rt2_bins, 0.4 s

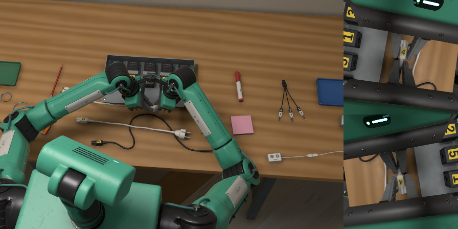R 592 -73 89, -2 41 -91, 100 7 1, 20. L 590 -41 87, 4 -44 -90, -100 -7 -1, 8. Camera -243 -230 1539, 49 6 -87, 13 -99 1

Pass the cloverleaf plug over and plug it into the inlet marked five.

0 128 128 128 129 126 128 157 128 128 128 128 128 128 255
